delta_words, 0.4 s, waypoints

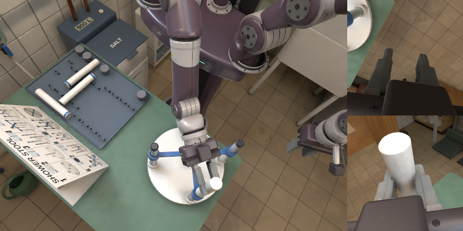R 162 623 85, 33 35 -88, -94 0 -35, 29. L 443 634 199, 0 100 0, 97 0 -25, 36. Base. Camera 968, 9 90 42, 99 -10 0

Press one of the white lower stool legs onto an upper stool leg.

R down 1 away 3 open 15 L right 0 B500500500
